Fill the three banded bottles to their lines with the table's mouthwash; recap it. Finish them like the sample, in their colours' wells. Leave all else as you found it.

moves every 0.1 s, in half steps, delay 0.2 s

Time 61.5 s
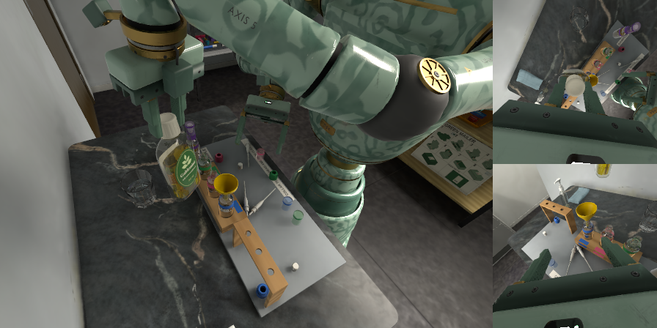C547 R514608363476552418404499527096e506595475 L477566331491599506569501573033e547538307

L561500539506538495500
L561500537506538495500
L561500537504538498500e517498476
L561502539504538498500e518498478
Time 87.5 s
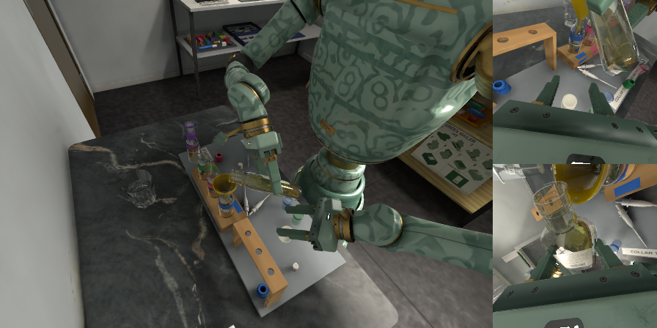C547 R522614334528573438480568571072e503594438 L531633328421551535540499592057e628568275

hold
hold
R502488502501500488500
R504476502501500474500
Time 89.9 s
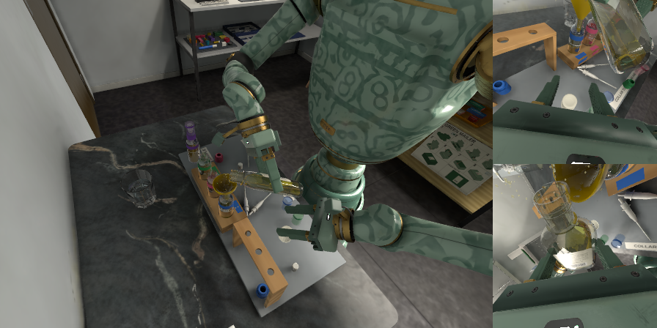C547 R522612334532571438484569571072e502593438 L531633328421551535540499592057e628568275

R500500500
hold
hold
hold
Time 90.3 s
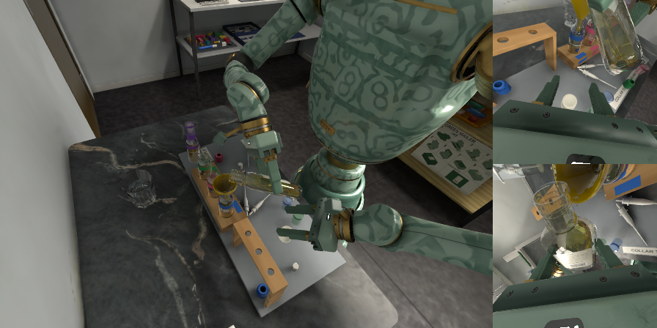C547 R522613334529573438481568571072e502593438 L531633328421551535540499592057e628568275

hold
hold
hold
hold
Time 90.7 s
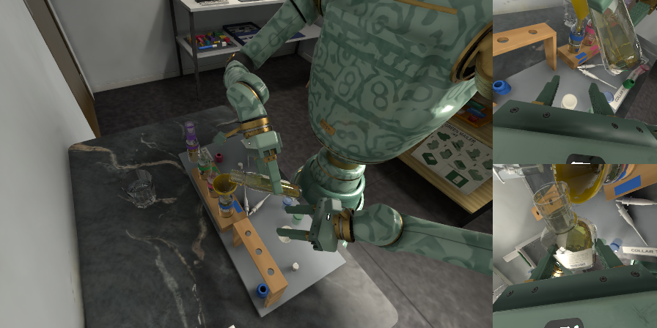C547 R522613334529573438481568571072e502593438 L531633328421551535540499592057e628568275

hold
hold
hold
hold
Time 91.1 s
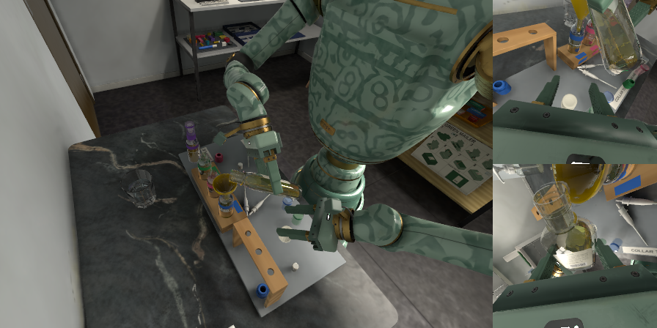C547 R522613334529573438481568571072e502593438 L531633328421551535540499592057e628568275

hold
hold
hold
hold
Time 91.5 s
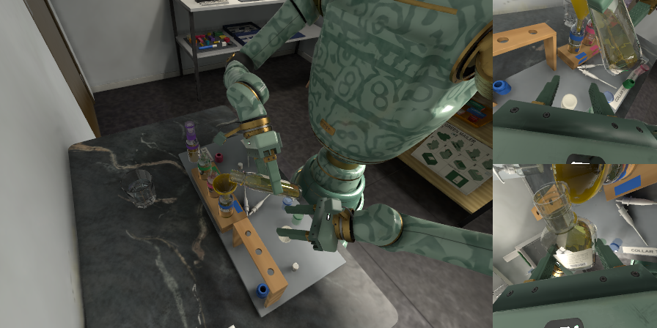C547 R522613334529573438481568571072e502593438 L531633328421551535540499592057e628568275

R502486502500500486500
R504476502499500474500
R504476500499500476500
R502482500500500482500
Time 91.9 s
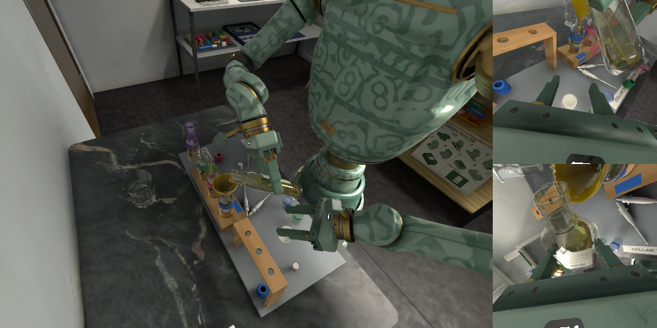C547 R522612335534571438486569571072e502593438 L531633328421551535540499592057e628568275

R502488500499500488500
R502492502499500490500
R500494502
hold
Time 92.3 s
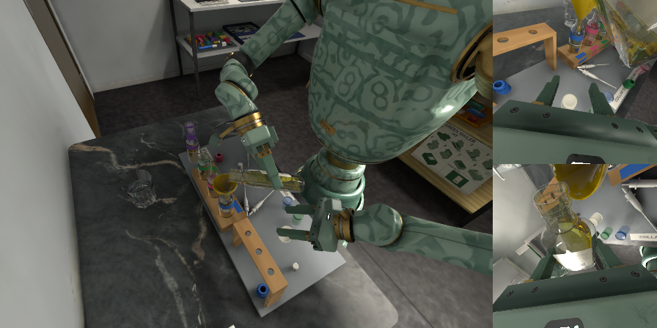C547 R523609334542565437495571570072e501592439 L531633328421551535540499592057e628568275

R500504500501500508500
R500512500500500516500
R500514500500500518500
R500516502500500518500e508508499
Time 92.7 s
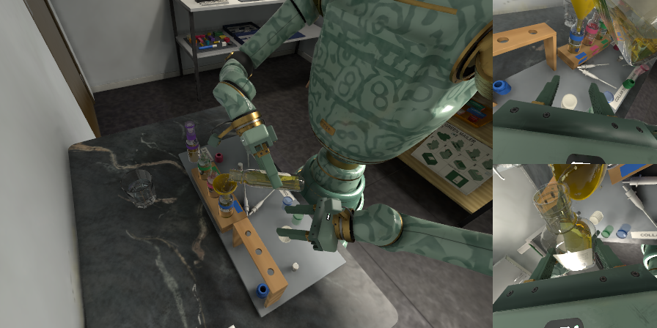C547 R523609334541567438493570571072e501592438 L531633328421551535540499592057e628568275

R500512502500500516500
R498508500499500512500
R498506500501500508500
R498504502501500506500
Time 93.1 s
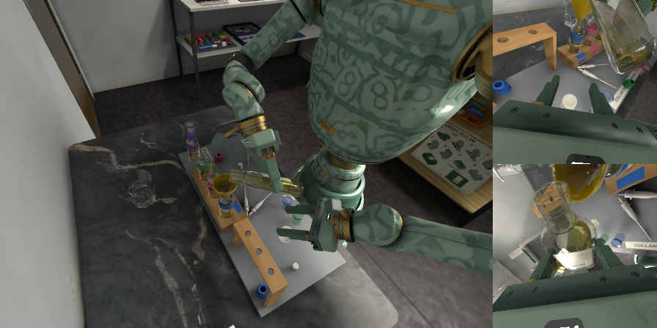C547 R523612335532571438484569571072e502593438 L531633328421551535540499592057e628568275

R500500502
hold
hold
hold
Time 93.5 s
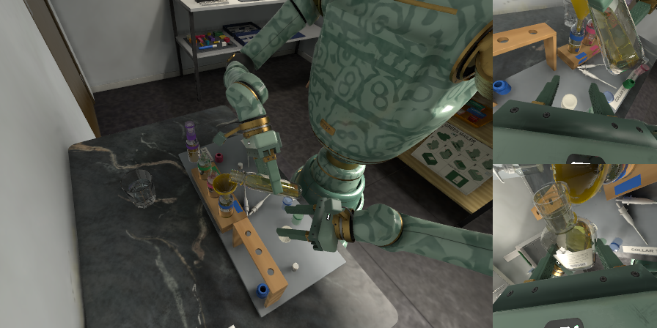C547 R522613335530573438482568571072e502593438 L531633328421551535540499592057e628568275

hold
hold
hold
hold
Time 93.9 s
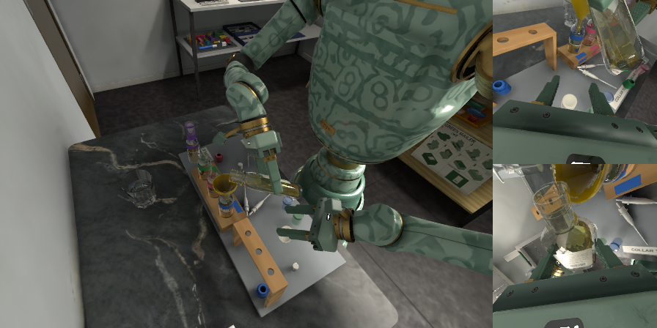C547 R522613335530573438482568571072e502593438 L531633328421551535540499592057e628568275

hold
hold
hold
hold
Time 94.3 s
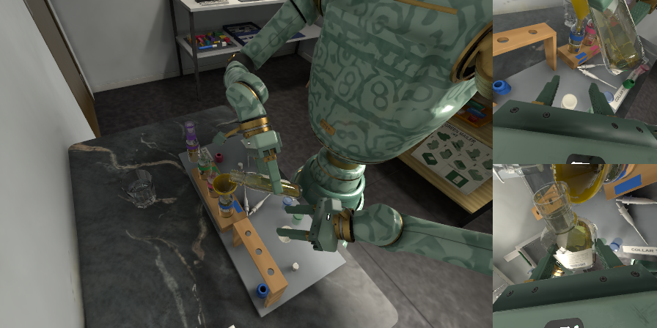C547 R522613335530573438482568571072e502593438 L531633328421551535540499592057e628568275

hold
hold
R486486520 L496478500501492492518
R473474541500500502500 L492460501502482482500
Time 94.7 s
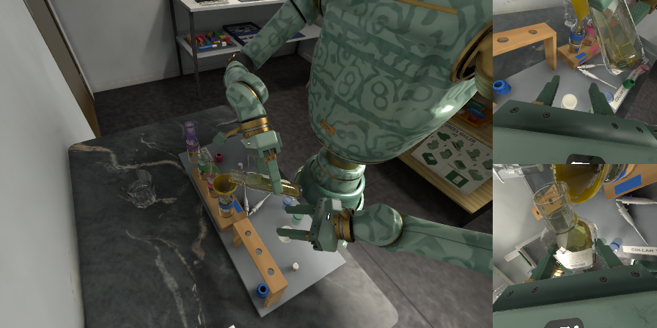C547 R522613335530573438482568571072e502593438 L531633328421551535540499592057e628568275

R460474559500500504500 L481458508503476477500
R453484568500500504500 L471464513503474475500
R452490572500500504500 L464468516501472476500e427494492
R452492572500500504500 L460470519501472478500
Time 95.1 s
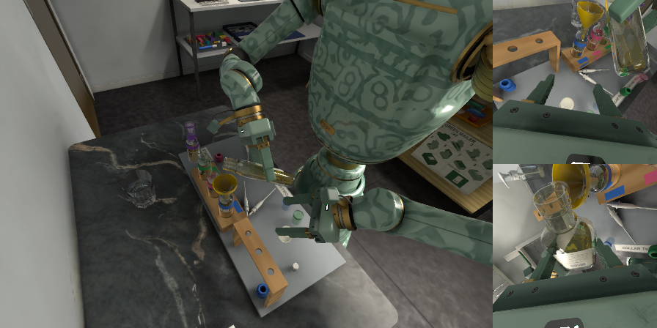C547 R516609344528573438481568571072e497590449 L528626329424560526527493596075e619563272

R452492574500500504500 L458472519500470480500
R450492574500500504500 L458472519500470482500
R452494572500498504500e502484570 L458472519498470484500
R452492572500498504500 L456474517498468484500
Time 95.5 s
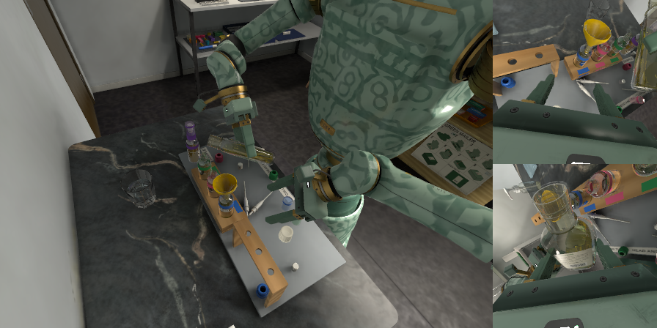C547 R505607360525574438478567571072e495586465 L519619332431572510504490599075e601564273

R450492572500500504500 L456472517498466486500
R452492570500500504500 L458472519497466488500
R459494561500500504500 L460470519495468489500e406482541
R467494550 L460470517495468491500e409474547
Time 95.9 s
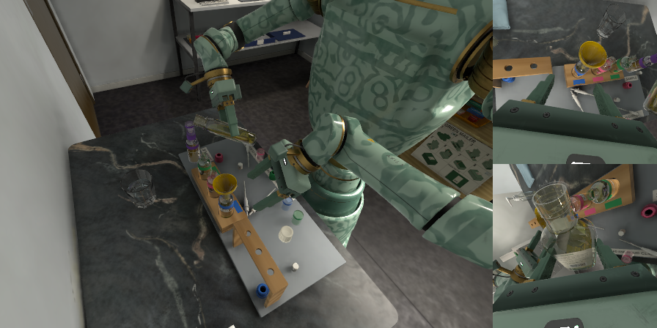C547 R495606375523575438476566571072e496581480 L510614336439579494480492598075e581564280

R481496528500500502500 L461474514495468493500
L465478514495472494500
L481484508496484496500
hold
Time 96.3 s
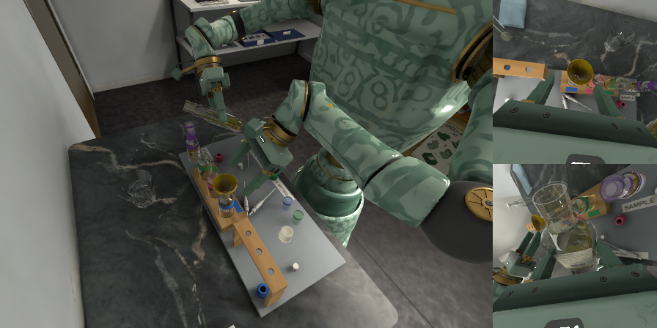C547 R489605384522576438474566571072e497578486 L501608340449583478457498590075e564559290

hold
L502500500
hold
hold
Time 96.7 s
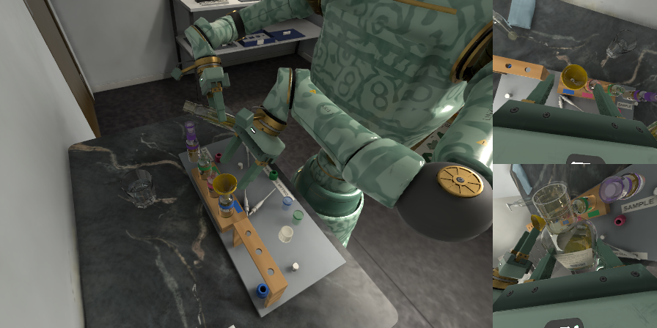C547 R489605384522576438474565571072e497579486 L500607340451583474453500588075e562558291

hold
hold
hold
hold
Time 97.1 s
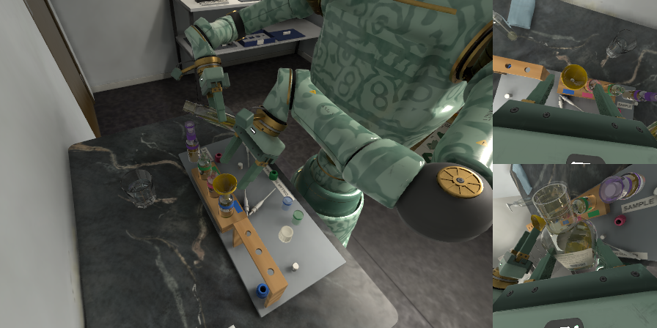C547 R489605384522576438474565571072e497579486 L500607340450583474453500588075e562558291

L493508495507500489500
L485518492510500481500
L483524490507500487500
L485524492
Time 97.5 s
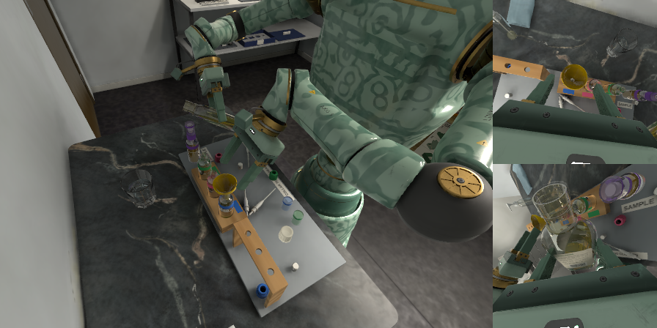C547 R489605384522576438474565571072e497579486 L499608340455586476453499588075e562558291

L491518495
L496508498500500500500
hold
hold
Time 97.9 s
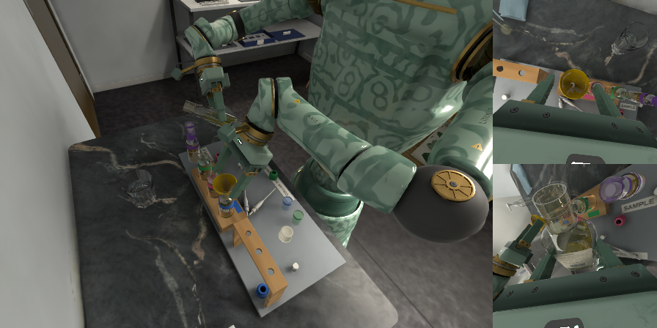C547 R489605384522576438474565571072e497579486 L496613338458588478453500588075e562560292

L502498500500500500477
hold
hold
hold
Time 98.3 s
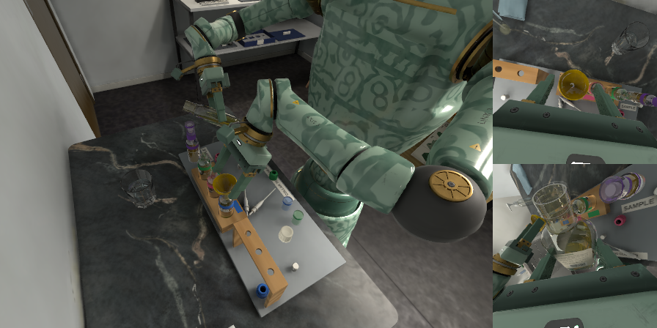C547 R489605384522576438474565571072e497579486 L496613338458588478453500588055e562560292

L500494500
L500470502500500500497
L497446508500500502500
L482448538497500506500
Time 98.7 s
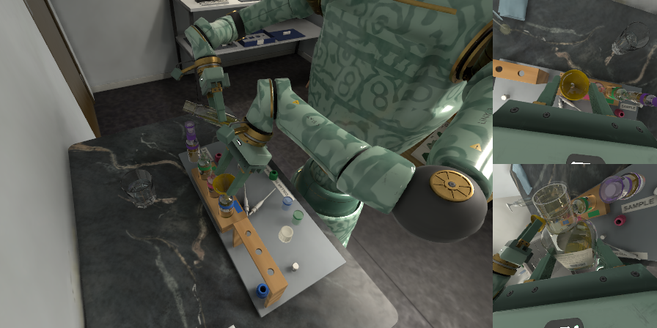C547 R489605384522576438474565571072e497579486 L495612338459588478453500588054e562559292

L468464568495500511500
L464482575493500511500
L473494560495500511500
L486498532497500506500
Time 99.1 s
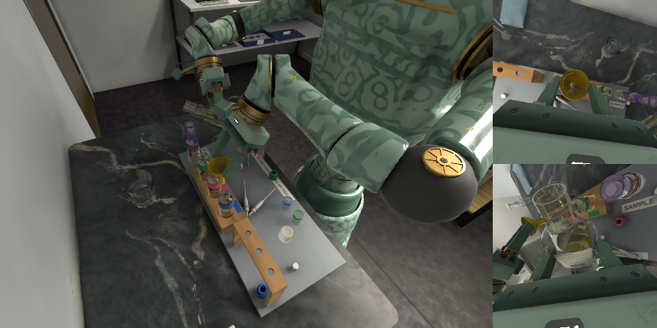C547 R489605384522576438474565571072e497579486 L491603348454585476453499588054e553554300

hold
hold
hold
hold
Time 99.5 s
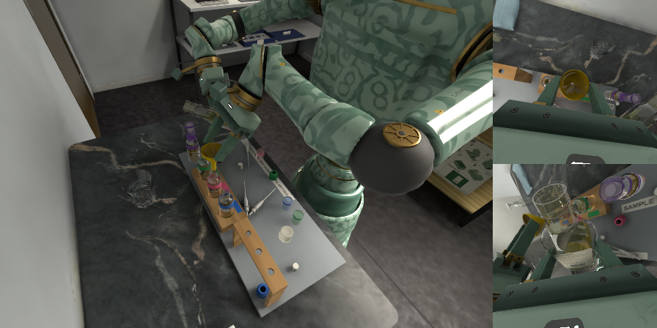C547 R489605384522576438474565571072e497579486 L488602354451583474453500588054e550554304

L500508502504500504500
L500518500509500505500
L500530500
L500538500
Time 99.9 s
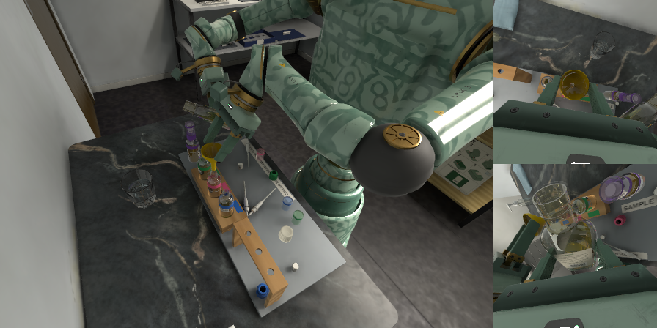C547 R489605384522576438474565571072e497579486 L488604354450583476453497588054e551557303

L500538502
L502530500
L502516500
hold
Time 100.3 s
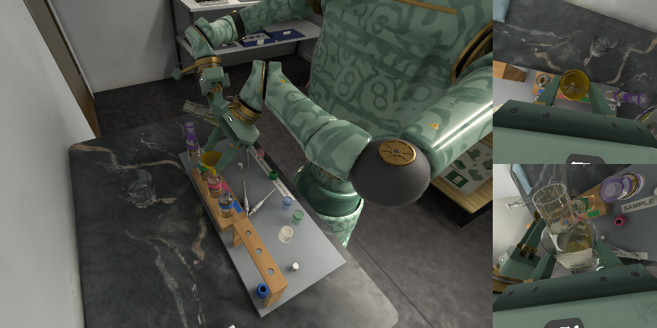C547 R489605384522576438474565571072e497579486 L488611354449583477453495588054e552562304

L500500500
hold
L502500500500500500520
hold
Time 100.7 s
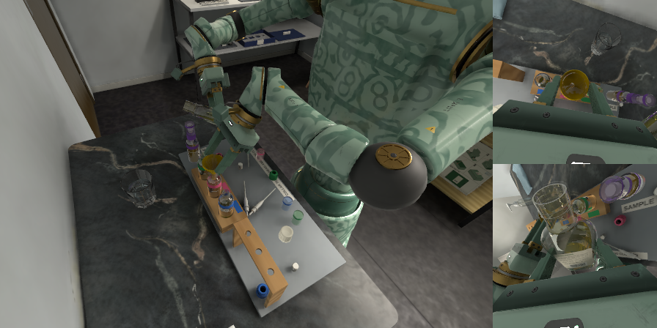C547 R489605384522576438474565571072e497579486 L488613354449583477453495588054e553562304

hold
hold
L502496500
L514482496502504500500
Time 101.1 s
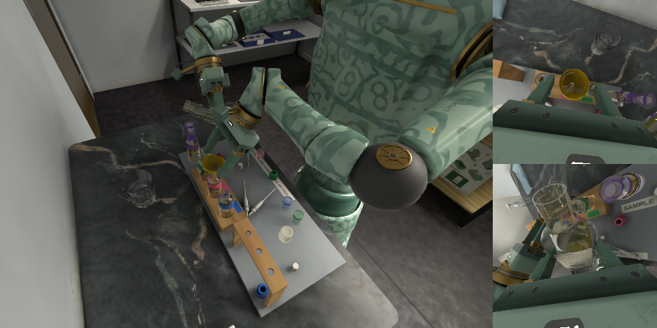C547 R489605384522576438474565571072e497579486 L488613354449583477453495588074e553562304

L529470491502510502482
L547476485503522506500
R504498498 L558488479503532508500
R516500482 L564496479503536510500
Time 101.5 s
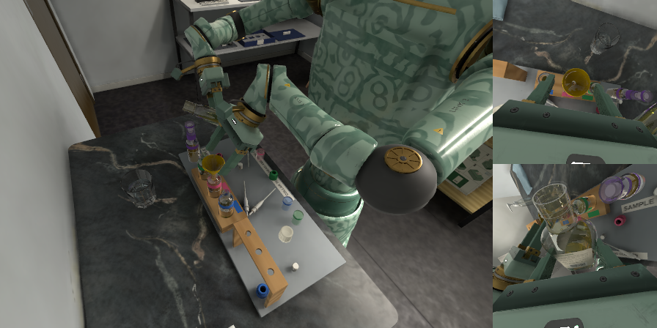C547 R489605384522576438474566571072e497579486 L492609353447583481458494591058e557561297

R528504463 L566500478503536512500
R538506447500500498500 L566506478502534514500
R546506440 L562514481500534516500
R547506440 L554526484500534518500
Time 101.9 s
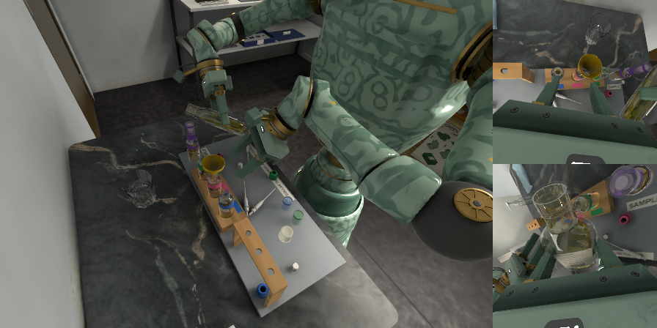C547 R493606378522576438474565571072e496581480 L505608348438578499484489598056e576563283

R547506438e501528439 L549538486500532518500
R547506438500500498500e505528437 L539550489498532520500
R545508438 L529558493497532523500
R545508438 L524562495497530525500
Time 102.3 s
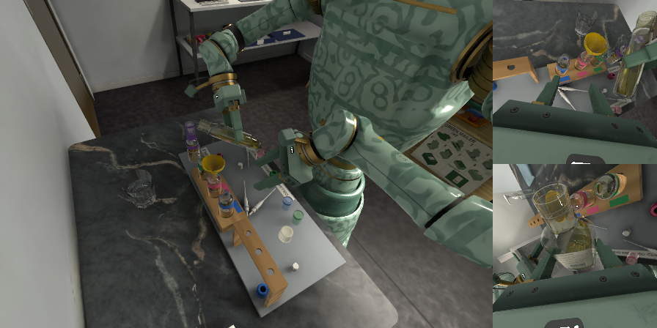C547 R503608365523575438475566571072e496587466 L517615344429569515510488599056e597567275

R544514445 L520562498497528525500e553522502
R532522460498500498500 L518556498497526523500
R518530478 L516548498496522521500
R509520493 L510530501497512512500
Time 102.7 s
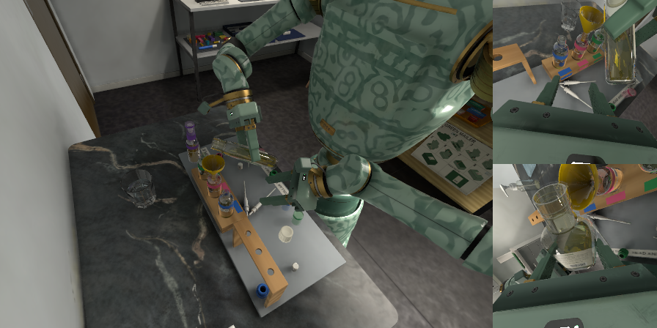C547 R512611352523575438476566571072e498591455 L521628343423556530533495594056e609572276

R504506500500500500500
hold
hold
hold
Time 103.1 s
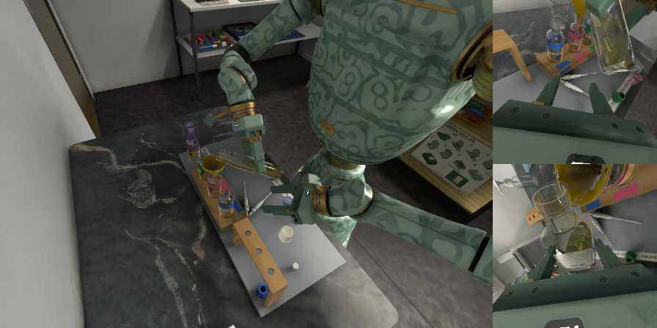C547 R513615350524575438476566571072e500593454 L523633343421551535540499592056e613575277

hold
hold
hold
R500496500
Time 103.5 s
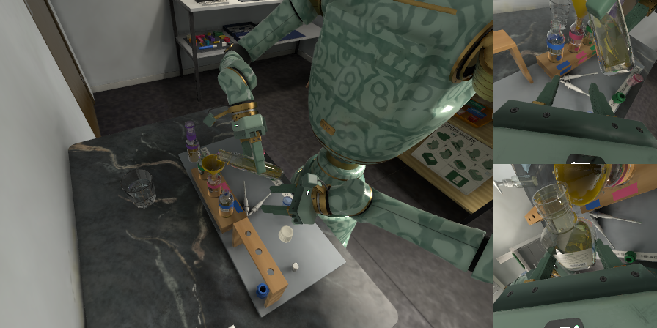C547 R513615350524575438476566571072e500593454 L523633343421551535540499592056e613575277

hold
hold
R500498502
hold
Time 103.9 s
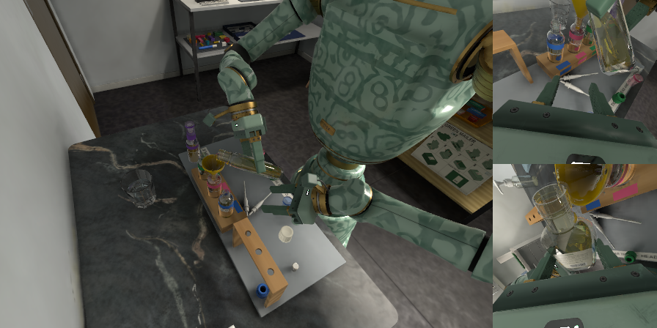C547 R513615350524575438476566571072e499593454 L523633343421551535540499592056e613575277

hold
R504490500500500486500
R506480499499500472500
R504474502499500470500
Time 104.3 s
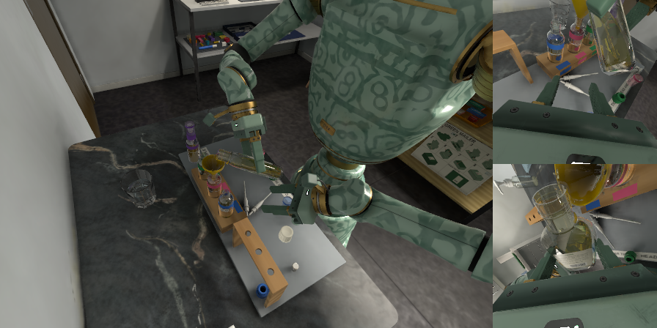C547 R513614350525575438477567571072e499592454 L523633343421551535540499592056e613575277

R504474502499500472500
R502478500499500478500
R502484500500500484500
R502492502501500490500
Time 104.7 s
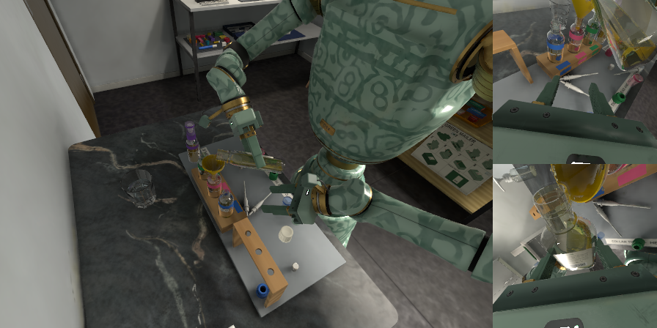C547 R514609350540567438492571570072e498591454 L523633343421551535540499592056e613575277

R502496502
hold
R500496500
R500496500500500498500
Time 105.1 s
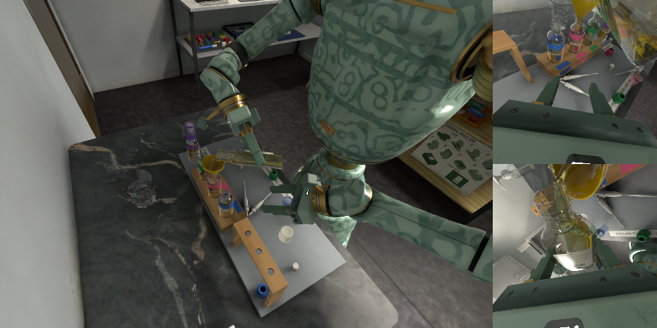C547 R515608350544564438496571571072e498591454 L523633343421551535540499592056e613575277

hold
hold
hold
R500498500500500498500
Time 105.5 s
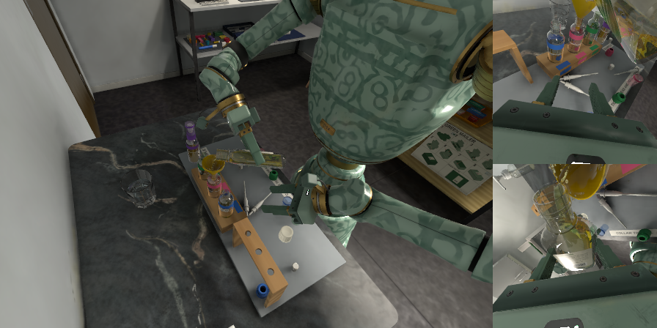C547 R514608350545564438497571570072e498591454 L523633343421551535540499592056e613575277

hold
R500496502
hold
hold
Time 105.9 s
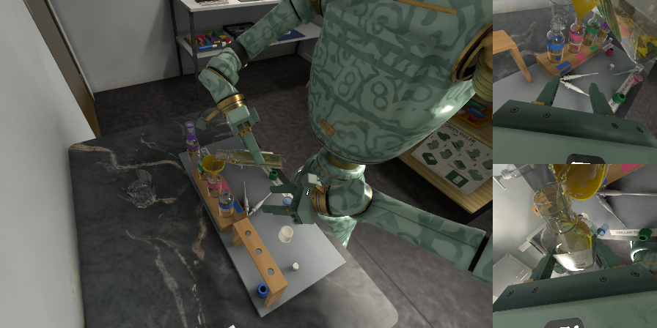C547 R514608350546564438497571570072e498591454 L523633343421551535540499592056e613575277

R500498500500500498500
hold
hold
hold
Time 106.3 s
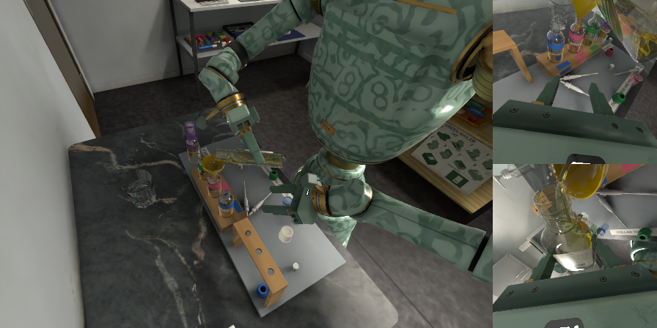C547 R514607350546563438498571570072e498591454 L523633343421551535540499592056e613575277

R502496500500500498500
hold
hold
hold
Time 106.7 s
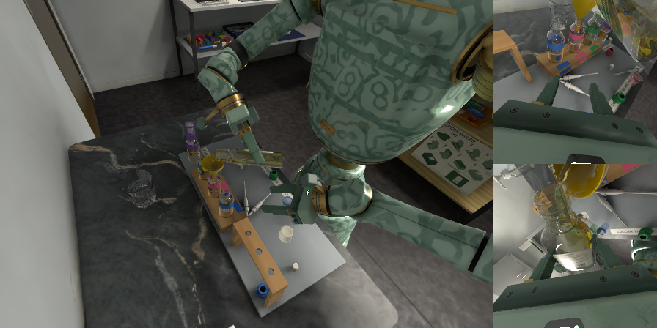C547 R514607350547563438499571570072e498591454 L523633343421551535540499592056e613575277

R500496502500500498500
hold
hold
hold
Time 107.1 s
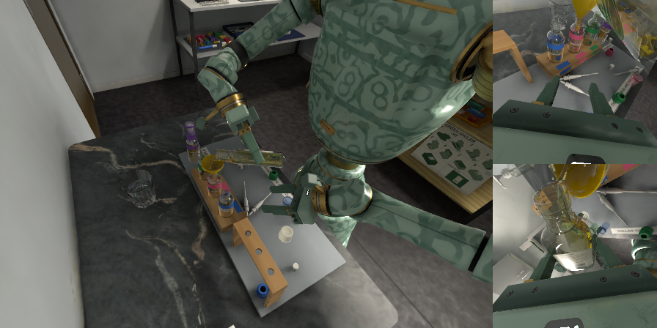C547 R514607350547562438499571570072e498590454 L523633343421551535540499592056e613575277

R500498500500500498500
hold
R502496500500500500490
R502496502500500500500
